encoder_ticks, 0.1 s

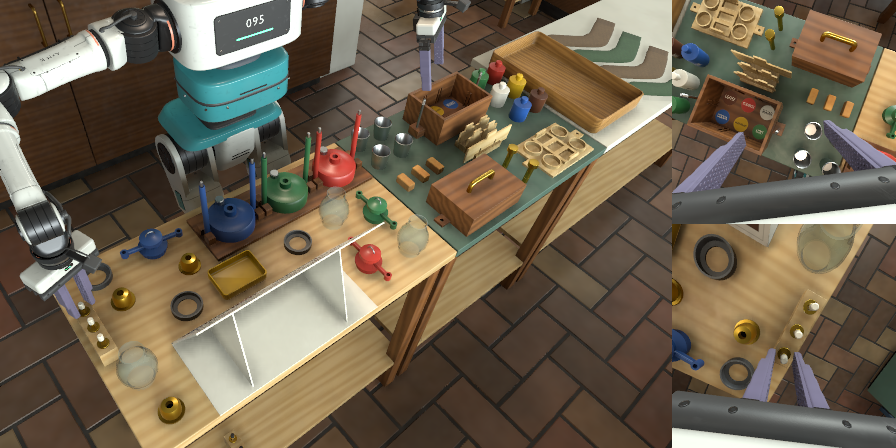R joints 78 86 -90 83 -89 78 -23, 381 -586 61, 0 0 -100, 34 -94 0, 29. L joints 110 96 -90 128 -92 100 -120, 345 443 229, 22 13 -97, 50 -87 0, 128. Torso joints 378. Base. Camera 1107 -633 1059, -45 47 -76, 63 77 10
2937,3029,1023,2991,1034,2936,1782,29,3302,3138,1027,3504,996,3189,686,128,378,0,0,2048

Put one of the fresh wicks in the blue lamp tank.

2937,3028,1023,2991,1034,2936,1782,9,3302,3138,1027,3504,996,3189,686,128,378,0,0,2048
